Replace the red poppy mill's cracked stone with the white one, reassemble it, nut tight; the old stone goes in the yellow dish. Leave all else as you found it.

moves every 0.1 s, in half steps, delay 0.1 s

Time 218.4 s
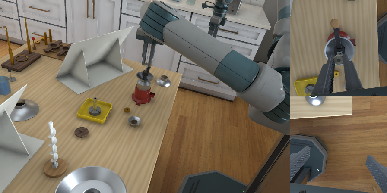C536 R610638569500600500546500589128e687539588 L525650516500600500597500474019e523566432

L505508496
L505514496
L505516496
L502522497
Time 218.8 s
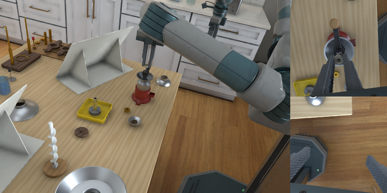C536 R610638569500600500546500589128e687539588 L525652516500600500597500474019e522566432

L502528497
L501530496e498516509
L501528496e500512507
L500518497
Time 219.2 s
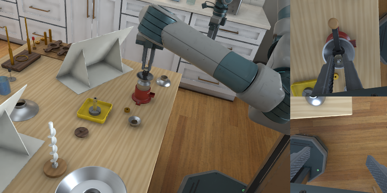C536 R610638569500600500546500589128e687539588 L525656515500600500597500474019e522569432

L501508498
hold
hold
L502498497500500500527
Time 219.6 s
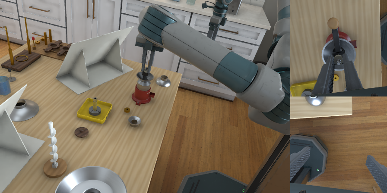C536 R610638569500600500546500589128e687539588 L525658516500600500597500474019e522569433

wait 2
L500498497
L500496497
L500486497
L501472498
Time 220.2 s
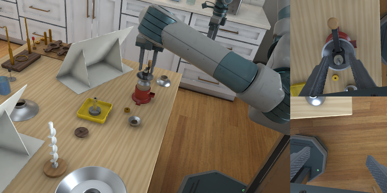C536 R610638569500600500546500589128e687539588 L525658515500600500597500474046e522569433

L501458498
L499452494500498500500
L491460478500492500500
L479478457500482500500
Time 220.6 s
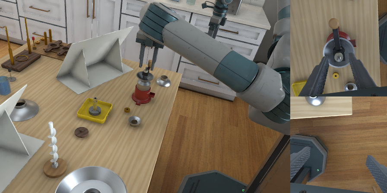C536 R610638569500600500546500589128e687539588 L525653516500600500597500474046e523566432

L465502432500472500500
L454526417500462500500
L452546407500458500500
L452560410500456500500
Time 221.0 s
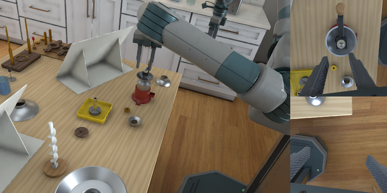C536 R610638569500600500546500589128e687539588 L520652507500600500599500487046e520565424

L456572415500456500500e477526436
L460582423500456500500
L467592431500456500500
L469600440500456500500
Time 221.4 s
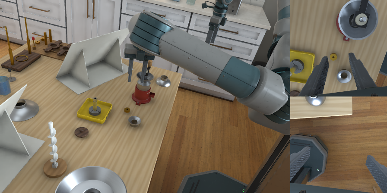C536 R610638569500600500546500589128e687539588 L514661495500600500600500509046e516569412

L476604452500456500500
L483602465500460500500
L489588477500466500500
L495570486500474500500
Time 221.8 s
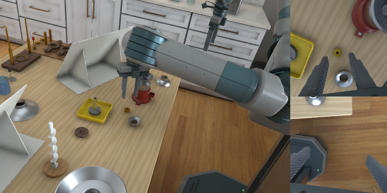C536 R610638569500600500546500589128e687539588 L508680485501600500593499537046e513577407

L499542494502482501500
hold
L501506498
hold
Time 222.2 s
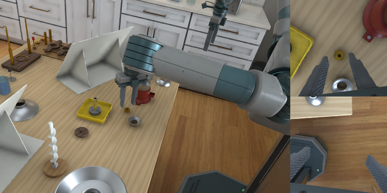C536 R610638569500600500546500589128e687539588 L507689484500600500588499548046e512582408

hold
hold
L502522497e501510513
L502544497e499528519
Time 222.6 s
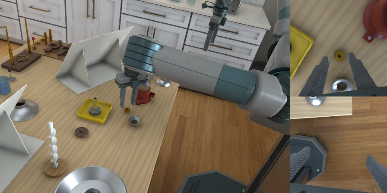C536 R610638569500600500546500589128e687539588 L507690484500600500588500548046e512583408

L502554497e499532519
L501546498e498534513
L500528497
hold
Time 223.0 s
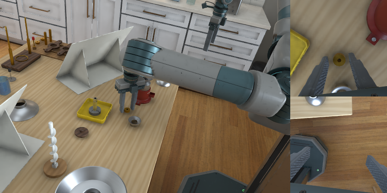C536 R610638569500600500546500589128e687539588 L508698484500600500588500548046e512586410

hold
L501498498
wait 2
L501498498500500500460
L501498498500500500460
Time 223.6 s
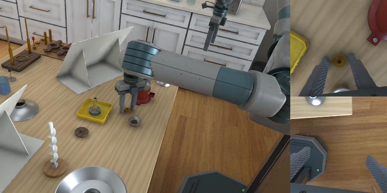C536 R610638569500600500546500589128e687539588 L508699484500600500588500548046e512588410

L501498498500500500468
hold
L501494498
L501486498
L501474498
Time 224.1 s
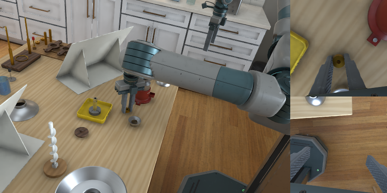C536 R610638569500600500546500589128e687539588 L508699484500600500588500548025e512588410

L500462497
L501450498500492500500
L501436498500476500500
L503424502500462500500
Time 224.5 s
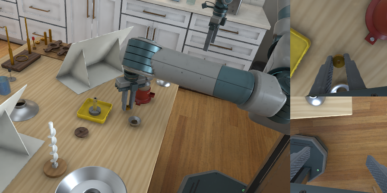C536 R610638569500600500546500589128e687539588 L508694484500600500587500549025e512585409

L507418508500454500500
L511418513500450500500
L513420517498448499500e514448515
L513420522500448500500e516446522
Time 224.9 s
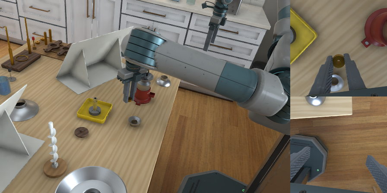C536 R610638569500600500546500589128e687539588 L508681485500600501573500568025e513577408

L515422526500450500500
L519426531500450500500
L521428535500450500500
L523430539500450500500
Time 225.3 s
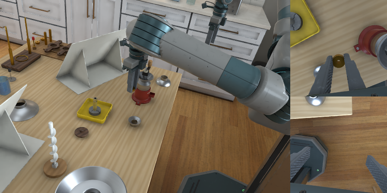C536 R610638569500600500546500589128e687539588 L511669490500600500551500586025e516567411

L527434545500450500500
L529438549500450500500
L530442550500450500500
L531446553500450500500
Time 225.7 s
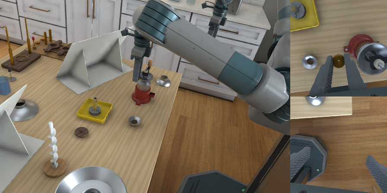C536 R610638569500600500546500589128e687539588 L515658497500600500524500597025e520560417

L533452556500448500500
L535458560500448500500
L538468563500450500500e537476567
L535482558502454501500
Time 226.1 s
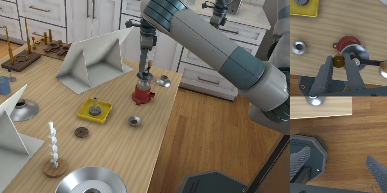C536 R610638569500600500546500589128e687539588 L520650506500600500495500600025e525555426

L528500546502460501500
L519510529502470501500
L509510514
hold
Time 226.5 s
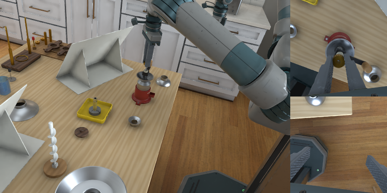C536 R610638569500600500546500589128e687539588 L525649515499600500471500596025e530552435

hold
hold
L504502495
L504508495
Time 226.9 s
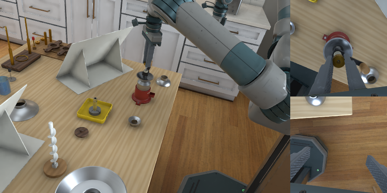C536 R610638569500600500546500589128e687539588 L525650516499600500468500595025e530553436

L502512494
L502514494
L501516496
L502516497
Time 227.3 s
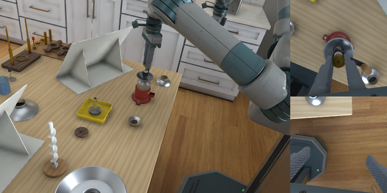C536 R610638569500600500546500589128e687539588 L525652515499600500468500595025e530553436

L501514498
L501512498500508500500
L500508497500546500500
L500502497501590498500
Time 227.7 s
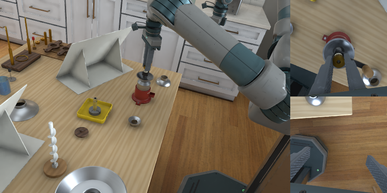C536 R610638569500600500546500589128e687539588 L525655515499600500471500596025e529555436

L500500497501626498500
L500500497500642500500
L500500497500646500500
L500500497500648500500e480542493
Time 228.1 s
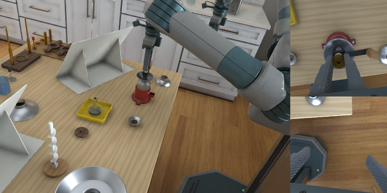C536 R610638569500600500546500589128e687539588 L525655516500600500527500596025e526560434

L498500496500648500500
L498500496500648500500
L498500496500646500500
L498500496500646500500e488534499
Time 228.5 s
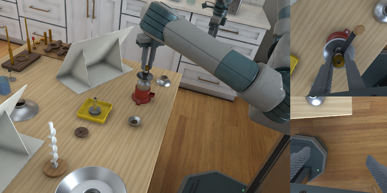C536 R610638569500600500546500589128e687539588 L525655516500600500594500534025e523566433

L497500498500646500500
L497500498500648500500
L497500498500648500500
L497500498500648500500e495526504
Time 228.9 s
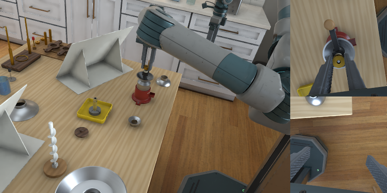C536 R610638569500600500546500589128e687538588 L525655516500600500588500453025e521571432

L497500498500646500500
L497500498499646502500
L497500498499646502500
L497500498500648500500
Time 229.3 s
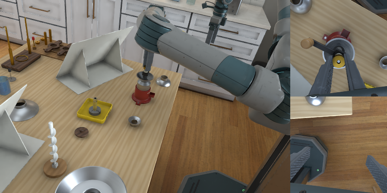C536 R610638569500600500546500589128e687539588 L526655516501600500525500403025e520575431

L497500498500648500500
L496500499502648501500e496522502
L496500499502646501500
L497500500502646501500
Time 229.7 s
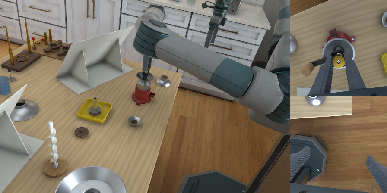C536 R610638569500600500546500589128e687539588 L526655515501600500444500417025e519579431

L497500500502646501500
L497500500502640501500
L497500500502602501500
hold
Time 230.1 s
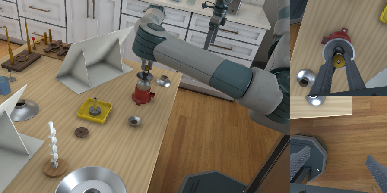C536 R610638569500600500546500589128e687538588 L525655515500600499401500483025e518582431

hold
L498500499502506501500
hold
hold
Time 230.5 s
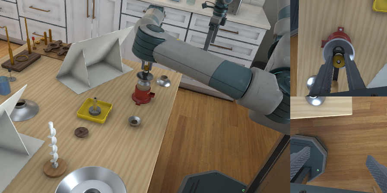C536 R610638569500600500546500589128e687538588 L525655515500600499400500499025e518583431

L498500499502498501512
L498500499502488501500e502494504
L500500500500452500500
L501498498500410500500
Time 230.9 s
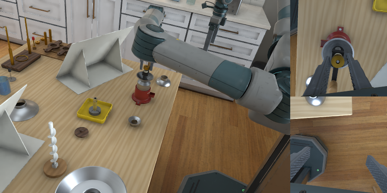C536 R610638569500600500546500589128e687538588 L525656516500600500400500496037e518583431

L502496497500376500500
L502498497500360500500
L502498497500354500500e505482504
L501498498502354501500
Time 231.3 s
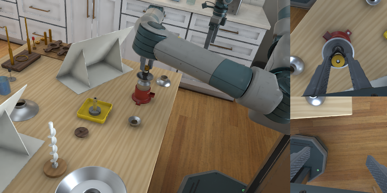C536 R610638569500600500546500589128e687539588 L525655516500600499425500434037e518581431

L500496497502354501500
L501496498500354500500
L501498496501352498500
L500498497500352500500e506480505
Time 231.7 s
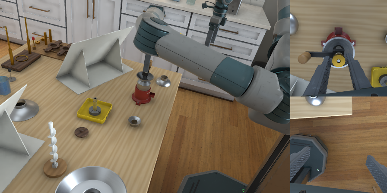C536 R610638569500600500546500589128e687539588 L525655516500600500498500400037e519578431

L501498498500352500500
L501496498500354500500
L502498497502354501500e508476506
L500498497502352501500
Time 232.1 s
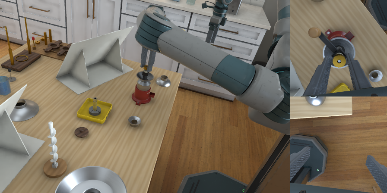C536 R610638569500600500546500589128e687538588 L525655516500600499573499432037e520574432

L500498497502352501500
L502498497501352498500e511474508
L501496498500354500500
L502496497500354500500
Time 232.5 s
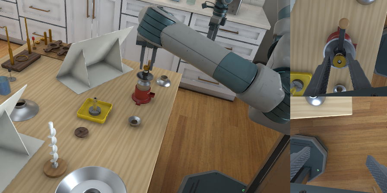C536 R610638569500600500546500589128e687539588 L525655516500600500600500509037e522570432

L500496497500354500500
L501498496502352501500
L500498497502352501500e518466513
L500498497500352500500
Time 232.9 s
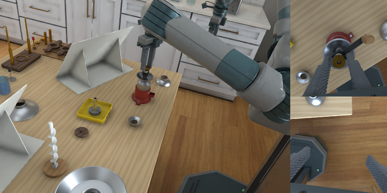C536 R610638569500600500546500589128e687539588 L525655516500600500560500580037e524565433

L501496498500354500500
L501496498500354500500
L502496497500354500500
L501498496500360500500
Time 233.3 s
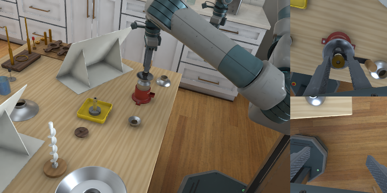C536 R610638569500600500546500589128e687539588 L525655516500600500481500598037e527558435

L501498496500400500500e521474518
L500498497500444500500
hold
hold
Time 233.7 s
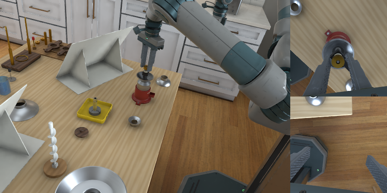C536 R610638569500600500546500589128e687539588 L525655516500600500433500574037e531553437

hold
L502498497
L502498497500502500463
hold
L501498498502526501500
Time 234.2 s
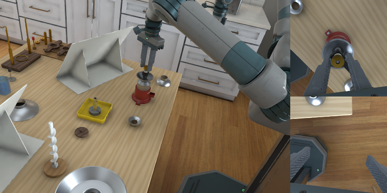C536 R610638569500600500546500589128e687539588 L525655515500600500432500574027e531553438

L500498500502568501500
L500498500502608501500
L500498500500632500500
L501498498500642500500
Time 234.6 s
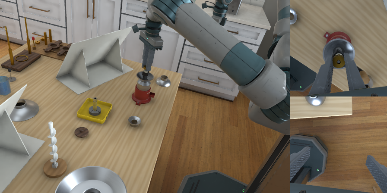C536 R610638569500600500546500589128e687539588 L525655515500600500457500590025e529555437

L501498498501644498500
L501498498501644498500
L501498498500644500500e482538491
L500498497500644500500
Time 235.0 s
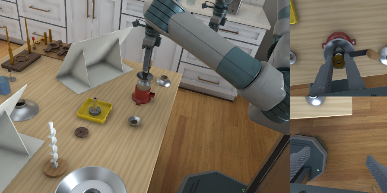C536 R610638569500600500546500589128e687539588 L525655516500600500535500594025e525562434

L501498496501644498500
L501498496501644498500
L501498496500644500500e489530495
L501498496500644500500
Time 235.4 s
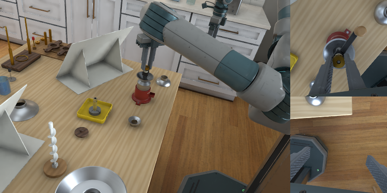C536 R610638569500600500546500589128e687538588 L525655516500600500593500538025e522567433

L499498494500644500500
L498498496500644500500
L498498496500644500500
L498498496500644500500
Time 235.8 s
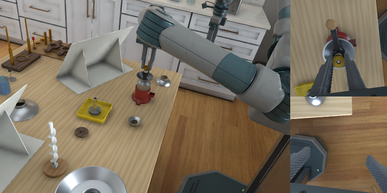C536 R610638569500600500546500589128e687538588 L526655516500600500591500458025e521572432

L496498495500644500500e494524501
L496498495500644500500
L495498496499644502500
L495498496499644502500
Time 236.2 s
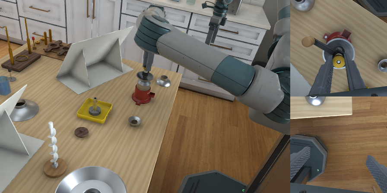C536 R610638569500600500546500589128e687538588 L526655516501600500531500405025e519576431

L495498496499644502500
L497498498499644502500e499518504
L496498499502644501500
L496498499502644501500
